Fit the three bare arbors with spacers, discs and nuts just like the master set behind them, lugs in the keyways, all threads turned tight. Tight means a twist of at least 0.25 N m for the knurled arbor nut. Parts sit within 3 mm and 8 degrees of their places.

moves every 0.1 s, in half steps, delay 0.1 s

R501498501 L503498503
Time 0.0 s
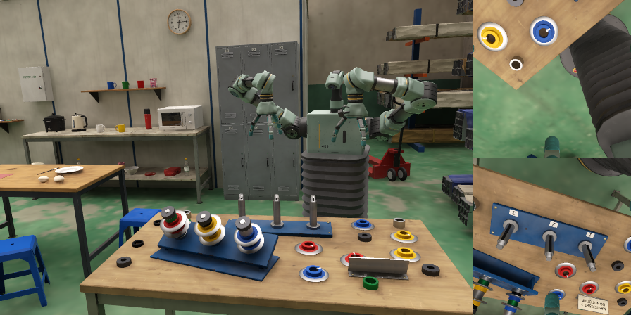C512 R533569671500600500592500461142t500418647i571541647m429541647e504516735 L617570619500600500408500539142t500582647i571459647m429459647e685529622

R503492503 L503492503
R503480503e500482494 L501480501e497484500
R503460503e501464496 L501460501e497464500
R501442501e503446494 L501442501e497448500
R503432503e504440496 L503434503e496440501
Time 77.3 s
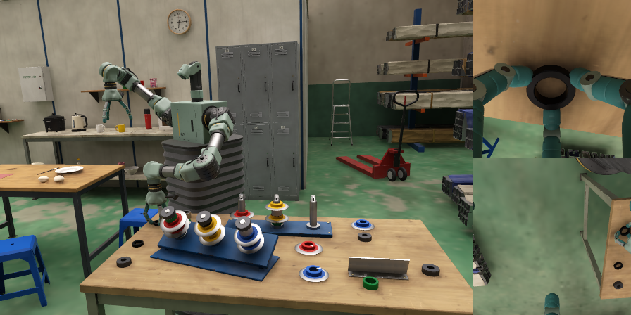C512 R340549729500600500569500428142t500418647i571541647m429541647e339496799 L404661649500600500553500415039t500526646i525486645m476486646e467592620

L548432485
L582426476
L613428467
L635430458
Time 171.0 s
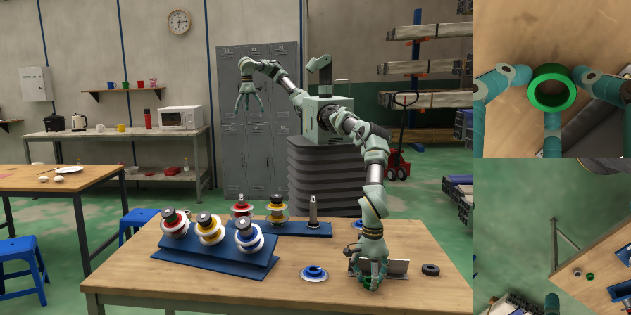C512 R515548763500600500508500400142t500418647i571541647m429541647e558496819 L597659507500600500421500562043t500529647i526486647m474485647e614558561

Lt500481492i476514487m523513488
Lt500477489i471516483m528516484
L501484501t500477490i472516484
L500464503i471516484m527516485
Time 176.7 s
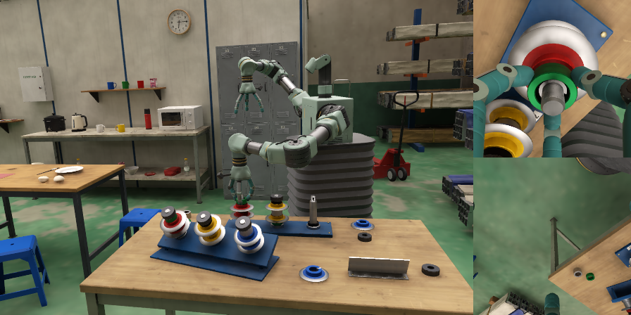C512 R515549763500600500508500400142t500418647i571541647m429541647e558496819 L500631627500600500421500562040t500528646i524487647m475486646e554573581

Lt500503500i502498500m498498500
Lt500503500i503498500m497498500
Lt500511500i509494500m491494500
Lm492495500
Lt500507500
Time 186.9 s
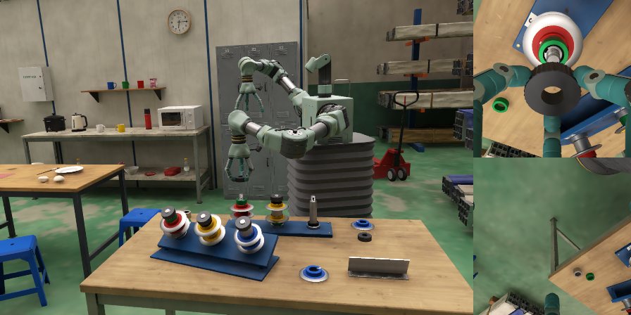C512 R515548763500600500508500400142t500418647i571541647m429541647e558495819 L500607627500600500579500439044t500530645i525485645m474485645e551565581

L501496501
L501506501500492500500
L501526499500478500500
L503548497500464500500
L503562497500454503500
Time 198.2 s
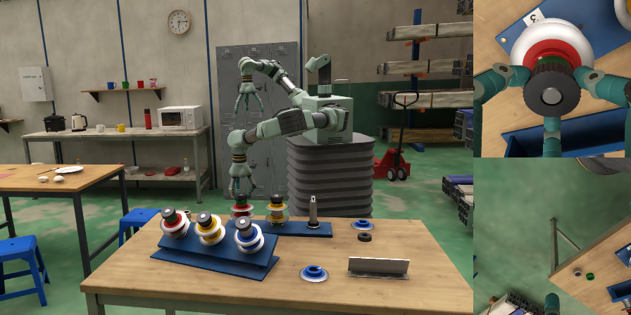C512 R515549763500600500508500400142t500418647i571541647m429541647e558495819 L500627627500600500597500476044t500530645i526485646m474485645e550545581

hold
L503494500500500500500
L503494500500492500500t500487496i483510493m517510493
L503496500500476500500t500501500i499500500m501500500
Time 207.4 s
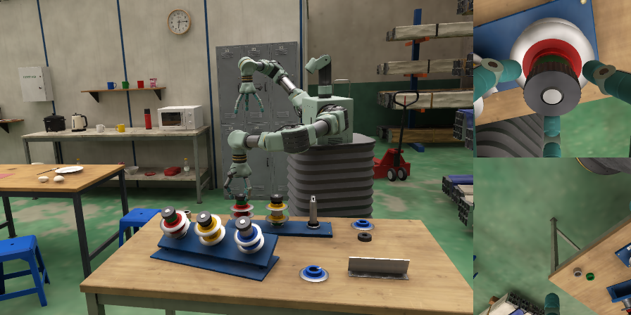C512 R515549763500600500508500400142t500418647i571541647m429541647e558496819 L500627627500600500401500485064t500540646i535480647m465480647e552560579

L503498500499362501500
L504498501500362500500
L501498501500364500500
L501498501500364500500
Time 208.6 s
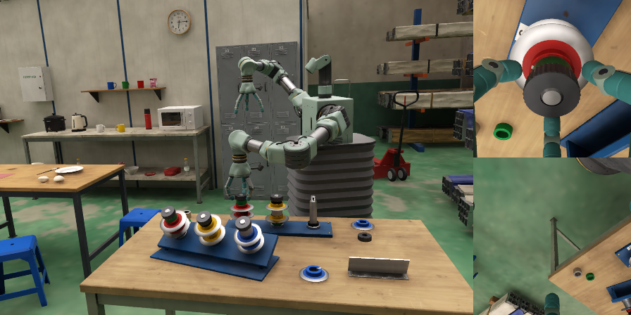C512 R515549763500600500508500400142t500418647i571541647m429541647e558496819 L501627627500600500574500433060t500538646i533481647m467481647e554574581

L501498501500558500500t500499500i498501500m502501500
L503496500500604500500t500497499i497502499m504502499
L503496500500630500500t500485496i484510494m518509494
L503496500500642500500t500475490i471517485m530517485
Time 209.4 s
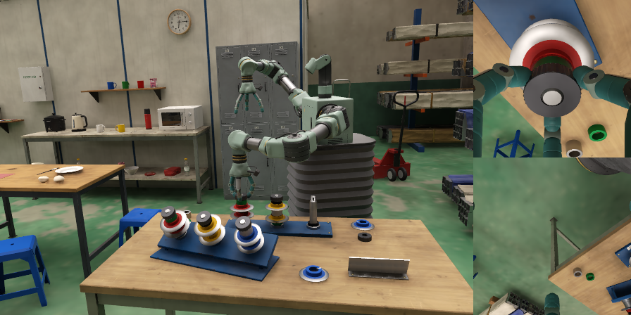C512 R515549763500600500508500400142t500418647i571541647m429541647e558496819 L500627627500600500470500404043t500530646i525485646m473485646e553568580

L503496503500646500500t500476490i471517484
L503496503500646500500t500477490i472517484m530516484
L503496503500644500500
L504496501500644500500i472516485m529516484
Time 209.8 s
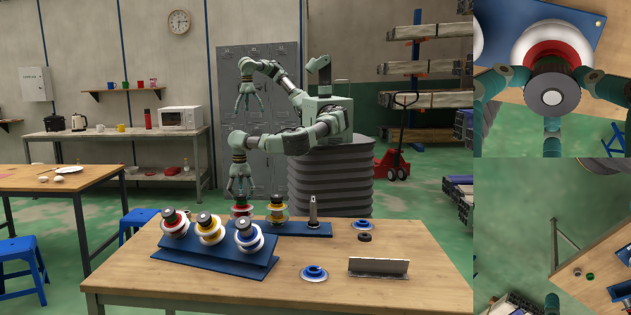C512 R515549763500600500508500400142t500418647i571541647m429541647e558496819 L500627627500600500410500457044t500530646i526485646m474485646e553563580

L504496501500644500500
L504496501500646500500
L504496501500646500500
L504496501500646500500
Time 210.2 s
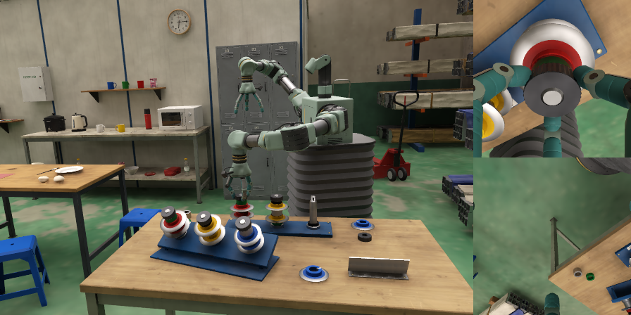C512 R515549763500600500508500400142t500418647i571541647m429541647e558496819 L500627627500600500407500537044t500530646i525485646m474485646e552559579

L504496501500646500500
L504496501499646499500
L504496501499644499500
L504494501499644499500
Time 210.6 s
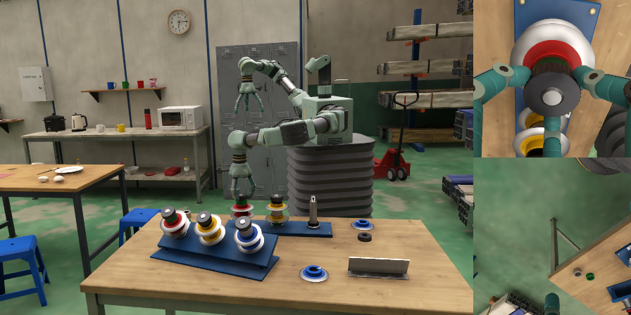C512 R515549763500600500508500400142t500418647i571541647m429541647e558496819 L500627627500600500465500594044t500530646i526485646m474485646e552554580

L504494501500644500500
L504494501500646500500
L503494500500646500500
L503494500500646500500
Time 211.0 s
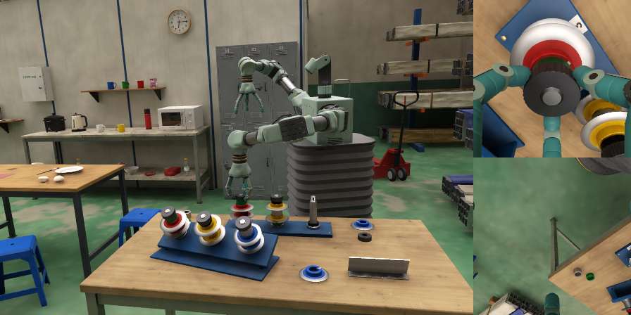C512 R515549763500600500508500400142t500418647i571541647m429541647e558496819 L500627627500600500545500589044t500530646i526485646m474485646e551551580

L503494500500644500500t500478491i472516485m528516485
L503494500500644500500
L503494500499644499500
L503494500499638499500
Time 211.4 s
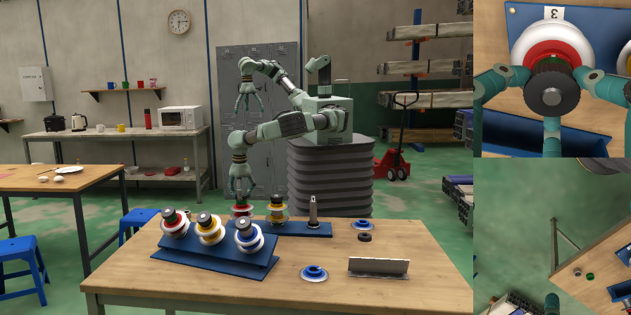C512 R515549763500600500508500400142t500418647i571541647m429541647e558496819 L500627627500600500596500528044t500530646i526485646m474485646e550547581

L503494500500600500500
L503494500500556500500
hold
hold
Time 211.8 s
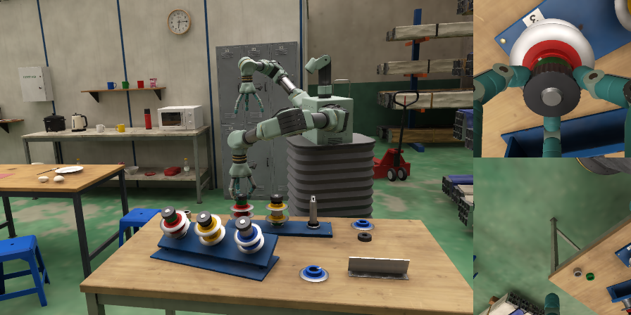C512 R515549763500600500508500400142t500418647i571541647m429541647e558496819 L500627627500600500597500475044t500529646i525485646m474485646e550545582

hold
hold
L503496500499484501500t500489496i485509494m515508494
L503496500499464501500t500499500i499500500m501500500
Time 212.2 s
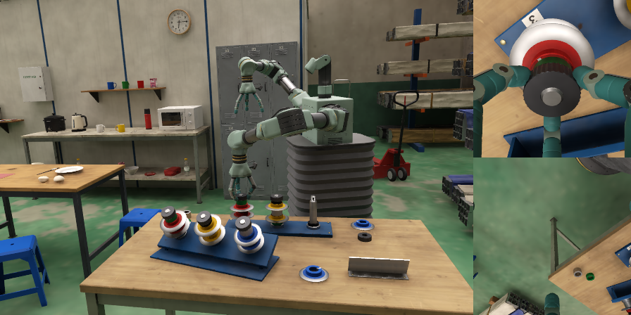C512 R515549763500600500508500400142t500418647i571541647m429541647e558496819 L500627627500600500597500474044t500530646i526485646m474485646e550545582

L503496500500428500500t500501500i501499500m499500500
L503498500500398500500t500503500i502498500m497499500
L503498500500376500500t500503500i502498500m497499500
L503500500500366500500t500507500i506496500m494497500
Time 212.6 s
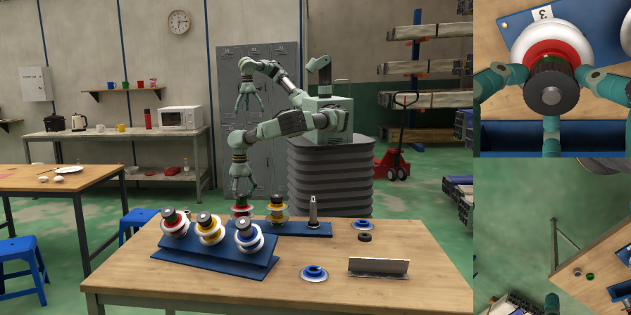C512 R515548763500600500508500400142t500418647i571541647m429541647e558496819 L501627627500600500599500516050t500532646i529483646m471483646e550546581

L503498500500362500500t500507500i506496500m494497500
L503498500500362500500m496498500
L501498501499362501500i502499500
L501498501499362501500
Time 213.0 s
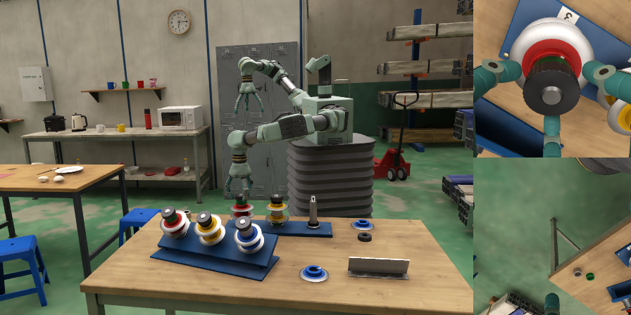C512 R515549763500600500508500400142t500418647i571541647m429541647e558496819 L500627627500600500559500580063t500540646i534480646m466480647e551549581

L501498501500362503500
L503498500501362501500
L503498500501364501500
L503498500500364500500
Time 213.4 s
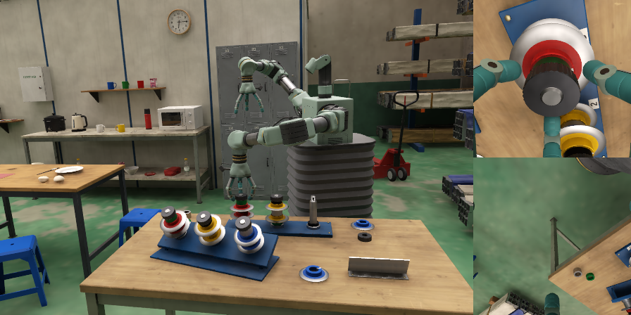C512 R515549763500600500508500400142t500418647i571541647m429541647e558496819 L500627627500600500485500599064t500540646i535480646m466480647e551553580

L503496500500362500500e499514501
L503496500500362500500
L503496500500362500500
L501498501500362500500
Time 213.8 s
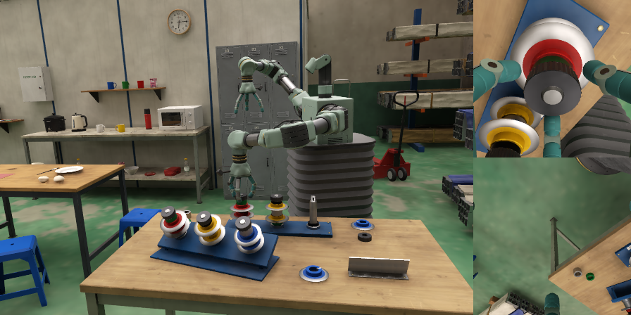C512 R515548763500600500508500400142t500418647i571541647m429541647e558496819 L500627627500600500420500560064t500540646i535480646m466480647e552556580

L501498501500362500500
L503498500499362501500
L503498500499362501500
L503498500500364500500
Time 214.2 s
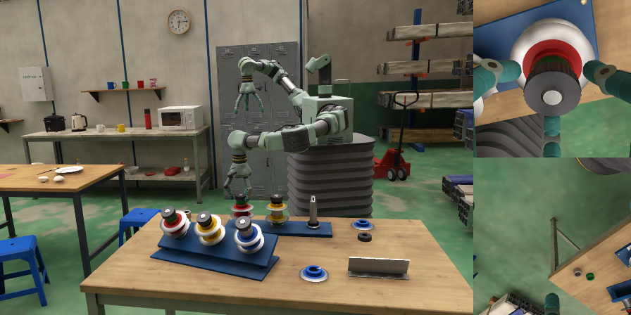C512 R515549763500600500508500400142t500418647i571541647m429541647e558496819 L500627627500600500401500485064t500540646i535480646m466480647e552560580

L501498501500364500500
L501498501500362500500
L501498501500362500500
L501498501500362500500
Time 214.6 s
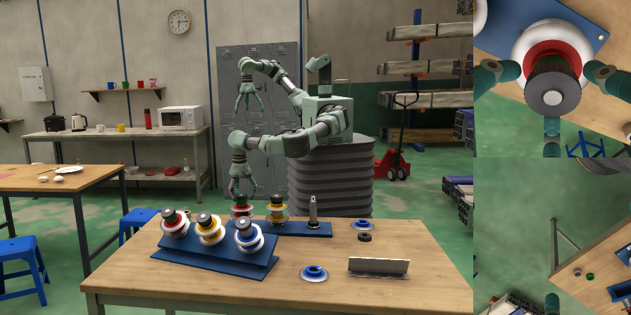C512 R515549763500600500508500400142t500418647i571541647m429541647e558496819 L500627627500600500440500420064t500540646i535480646m466480647e553565580

L503498500500362500500
L504498501500362500500
L503496500499362501500
L503496500499364501500
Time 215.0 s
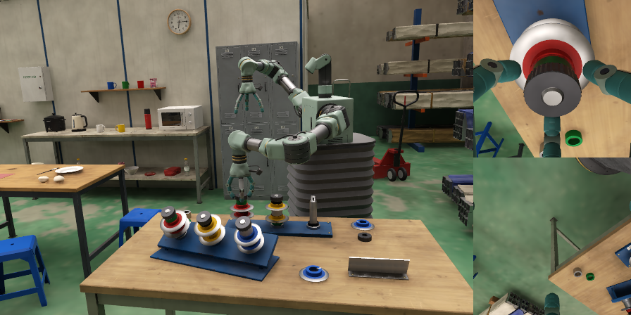C512 R515549763500600500508500400142t500418647i571541647m429541647e558496819 L500627627500600500515500401064t500540646i535480646m466480647e553569580

L503496500500376500500
L503498500500394500500t500497500i497502500m503502500
L501498501500442500500t500489500i490506500m510506500
L501498501500496500500i490506500
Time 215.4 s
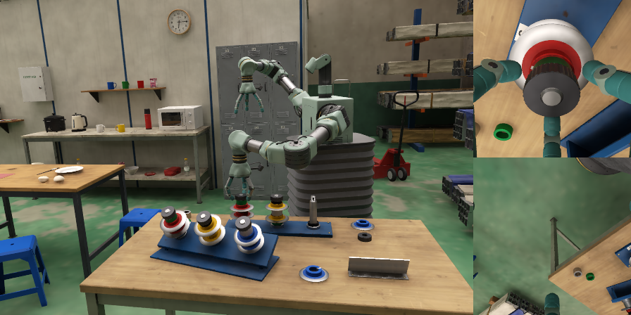C512 R515549763500600500508500400142t500418647i571541647m429541647e558495819 L501627627500600500574500432061t500539646i533480646m467481647e554574581

L501498501500556500500t500498500i496503499m504502499
L503498500500600500500t500490497i486508495m515508494
L503498500500626500500t500480492i475515487m527515486
L503496500500634500500t500473488i468519481m534518480
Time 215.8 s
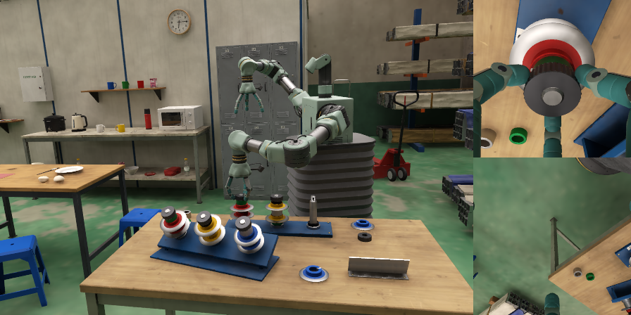C512 R515549763500600500508500400142t500418647i571541647m429541647e558495819 L500627627500600500550500413046t500531646i526484646m473485646e554573581

L503496500500638500500m533518481
L503496500500638500500
L503494500500638500500
L504494501500638500500t500476489
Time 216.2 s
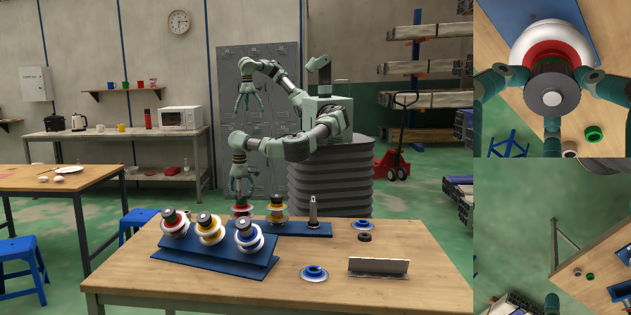C512 R515549763500600500508500400142t500418647i571541647m429541647e558495819 L500627627500600500474500403044t500530645i526485646m474485646e553568580

L504494501500638500500
L503494500500638500500
L503494500500638500500
L503494500500638500500
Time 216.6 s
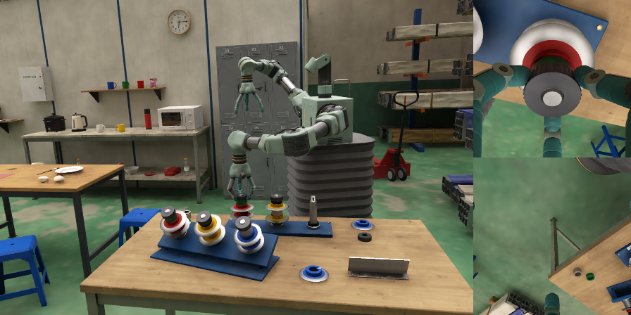C512 R515549763500600500508500400142t500418647i571541647m429541647e558495819 L500627627500600500414500450044t500530645i526485646m474485646e553563580

L504494501500638500500
L504494501500638500500
L503494503500638500500
L501494501500638500500
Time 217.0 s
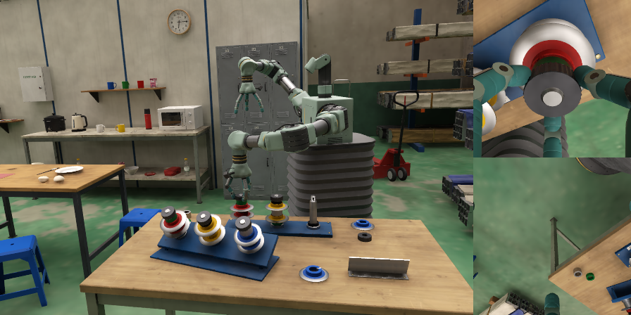C512 R515549763500600500508500400142t500418647i571541647m429541647e558495819 L500628627500600500403500525044t500530645i526485646m474485646e552559579

L504494501500640500500
L504494501500640500500
L504494501500640500500
L504494501500638500500
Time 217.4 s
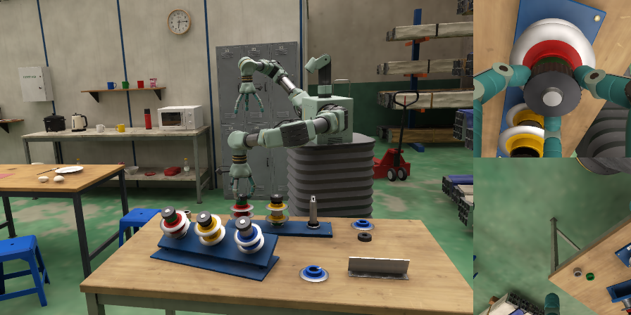C512 R515549763500600500508500400142t500418647i571541647m429541647e558495819 L500628627500600500450500587044t500530645i526485646m474485646e552555580

L504494501500638500500
L504494501500638500500
L504494501500640500500
L506494500499640499500i473522482m535514481
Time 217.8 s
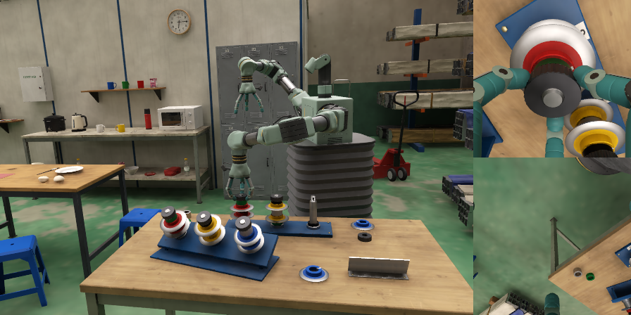C512 R515549763500600500508500400142t500418647i571541647m429541647e558495819 L500628627500600500525500597045t500530645i523482645m471488646e551552580

L504494501499642501500i475526482m537510481
L501494501499642501500i479533483m537502483
L501492501500642500500t500478490i482537483m537497484
L499492504500636500500i485539483m533492487
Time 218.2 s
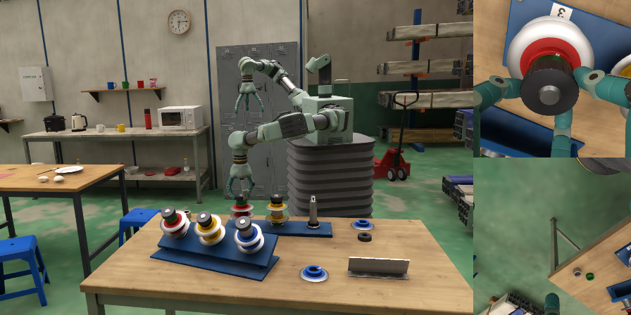C512 R515548763500600500508500400142t500418647i571541647m429541647e558496819 L501628626500600500586500551042t500529645i518473644m474499643e551548581

L497492509500600500500t500480492i489543484m529487490
Li493544486m523482494
Lt499487495i497544489m519480497
L497490517t499489496i501541492m517479498
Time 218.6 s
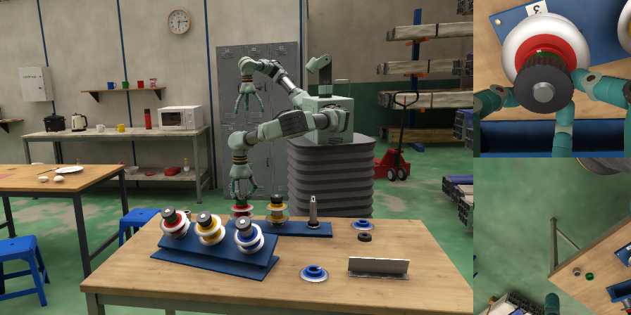C512 R515548762500600500508500400142t500418647i571541647m429541647e558496819 L501628625501600500600499504038t500526644i511468642m479504641e551546581

Lt499491497i503538494m514479499
Lt500491497i502523498m510503495
Lt500493498i498506499m503510497
L509492514501502501500t500496499i500496500m497510500
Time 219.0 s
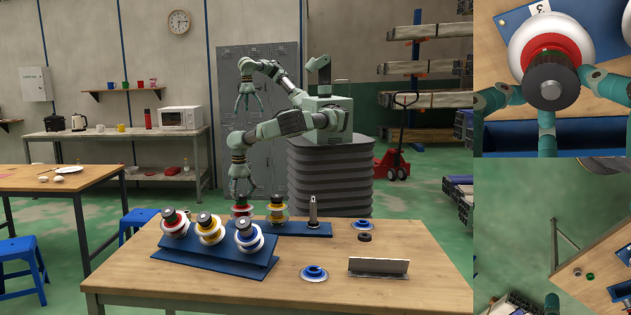C512 R515549763500600500508500400142t500418647i571541647m429541647e558496819 L500627625500600499600500502041t500533646i510473643m482485644e550545581

Lt500497499i501495500m497506500
L507494510500498500500t500499499i503496500m498505499
Lt500501499i505497500m500504498
Lt500507500i513499502m493500499
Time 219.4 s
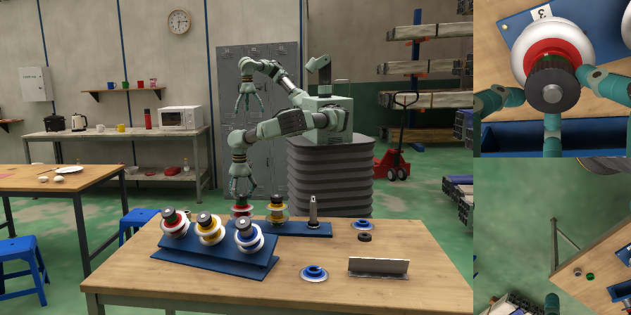C512 R515548763500600500508500400142t500418647i571541647m429541647e558496819 L500627627499600500600501501049t500533646i511468642m473485646e550545581

Lt500511500i517503503m491497499
Lt500509501i518508504m491494500
Lt500502501m495494501
Lt500499501i508506501m499496501
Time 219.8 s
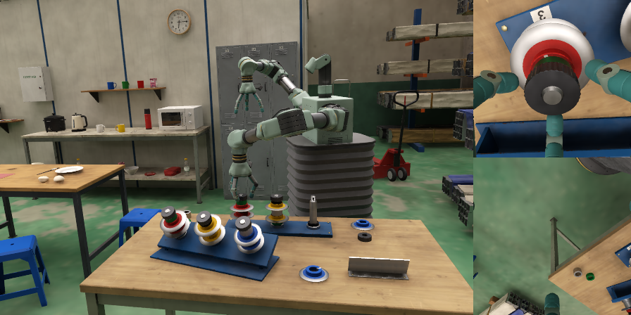C512 R515549763500600500508500400142t500418647i571541647m429541647e558495819 L500627627500600500600500501065t500543646i529473646m464482646e550545582

L503498497i505505500
hold
hold
hold
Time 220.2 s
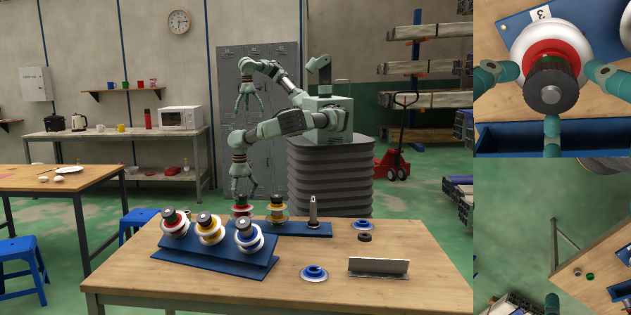C512 R515549763500600500508500400142t500418647i571541647m429541647e558495819 L501627627500600500600500502066t500541647i535479646m464479646e550545581

L503498500
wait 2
L503474500500492500500
L504450499500484500500
L508434489501468501500
L518436476500456500500
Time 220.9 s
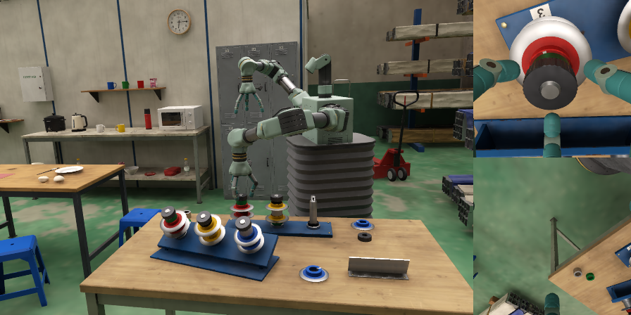C512 R515549763500600500508500400142t500418647i571541647m429541647e558496819 L501624626500600500600500505066t500541647i535479646m464479646e551544581

L533458451500446500500
L547482426500442500500
L562506396500442500500
L573520376500442500500
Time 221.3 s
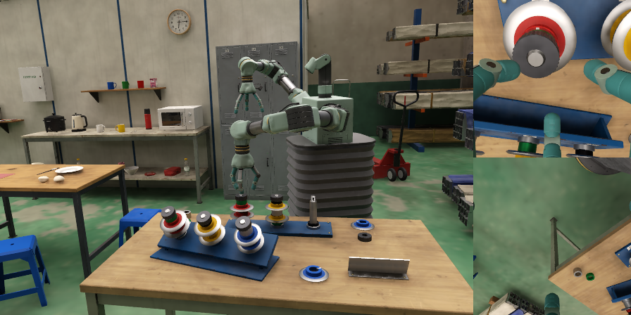C512 R515549763500600500508500400142t500418647i571541647m429541647e558495819 L505616620500600500595500532066t500541647i535479646m464479646e558541576

L579528366500442500500
L582530363500442500500
L582532363500442500500
L582532363499442499500
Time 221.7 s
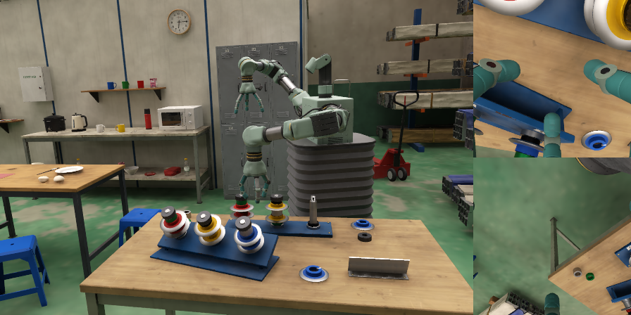C512 R515548763500600500508500400142t500418647i571541647m429541647e558496819 L516620598500600500579500562066t500541647i535479646m464479646e578546566

L581532364499442499500
L581532364499442499500
L581532364499442501500
L582534363499442501500
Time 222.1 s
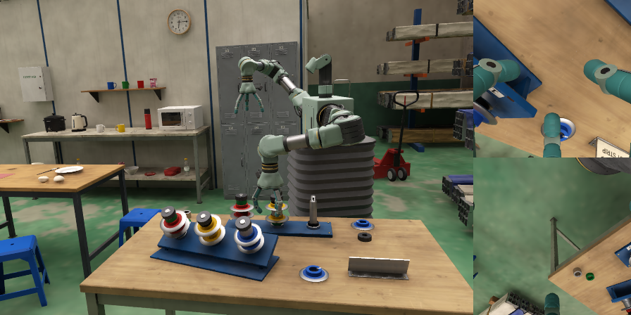C512 R515548763500600500508500400142t500418647i571541647m429541647e558496819 L530626575500600500554500584066t500541647i535479646m464479646e597552561

L584536364499442501500
L582540365499442499500
L578552370499440499500
L574564377499442499500
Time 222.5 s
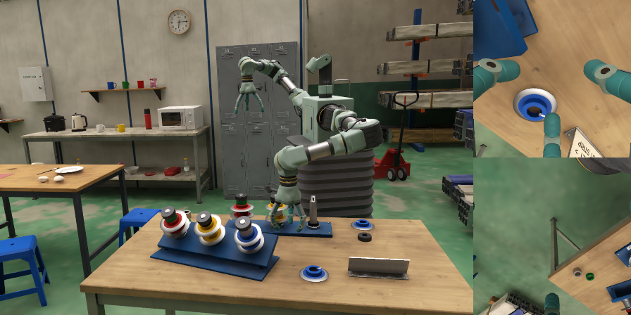C512 R515548763500600500508500400142t500418647i571541647m429541647e558496819 L543633552500600501523500597066t500541647i535479646m464479646e611555561

L567572387499444501500
L562572398497448500500
L547566423497462500500
L532556450497478500500
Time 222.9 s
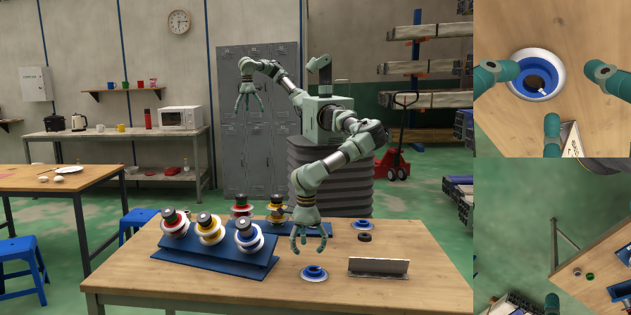C512 R515548763500600500508500400142t500418647i571541647m429541647e558496819 L554645533500600501491499600066t500541647i535479646m464479646e612556561

L518536476499490501500
L508516491
hold
hold
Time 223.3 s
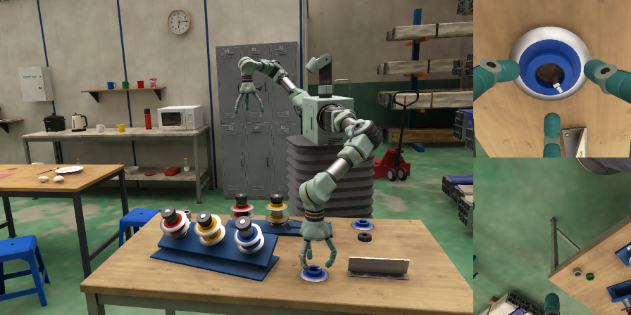C512 R515549763500600500508500400142t500418647i571541647m429541647e558496819 L558652526500600500481500598066t500541647i535479646m464479646e608557561

hold
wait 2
L500496503
L500494506
hold
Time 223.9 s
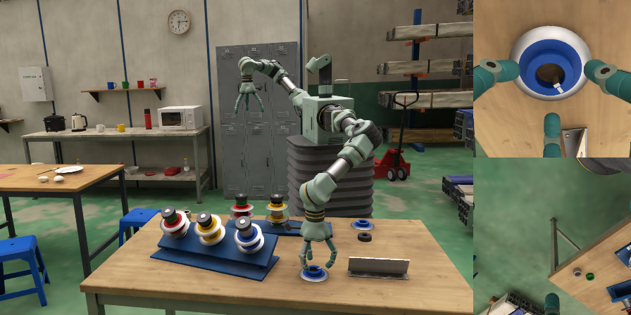C512 R515548763500600500508500400142t500418647i571541647m429541647e558496819 L558653526500600500481500598066t500541647i535479646m464479646e608557561

hold
hold
hold
L500508500
L497518497
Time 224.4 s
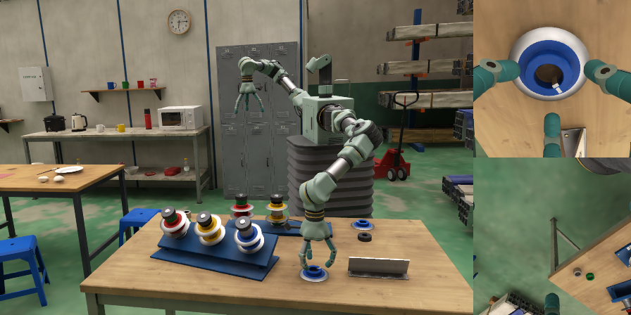C512 R515548763500600500508500400142t500418647i571541647m429541647e558496819 L558652526500600500481500598066t500541647i535479646m464479646e608557561

L497528497
L499528499t500496500i497502500m503502500
L501522501t500488500i490506500m510506500
L501514501t500488500i490506500m510506500
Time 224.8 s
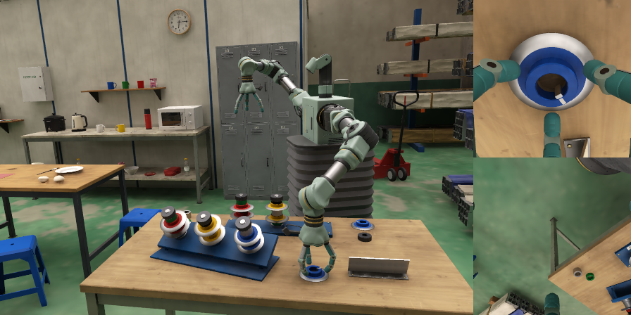C512 R515549763500600500508500400142t500418647i571541647m429541647e558496819 L557657526500600500481500598063t500539647i534480646m465480646e605558561

Lt500496500i497503500m504502500
Lt500494498i492505497m508504497
Lt500484493i480512491m520512491
Lt500474488i468518482m531518482
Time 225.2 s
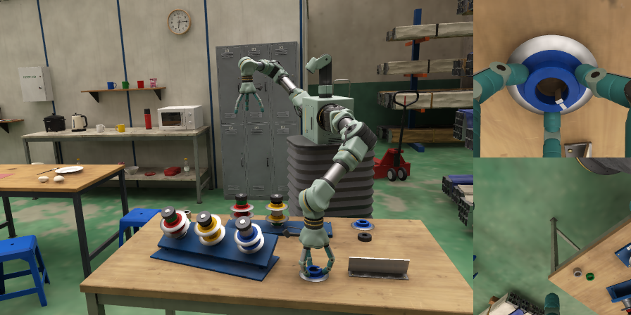C512 R515548763500600500508500400142t500418647i571541647m429541647e558496819 L557658526500600500481500598048t500531646i528484646m472484646e603558561

Lt500474488i468518482m531519482
hold
L503486503i470518483
L503466503m531517483
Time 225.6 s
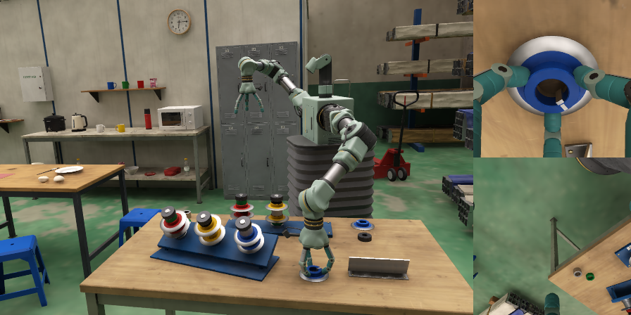C512 R515548763500600500508500400142t500418647i571541647m429541647e558496819 L557659526500600500481500598044t500530645i526484645m473485645e603559561

L503458503
L500462503
L501474504
hold
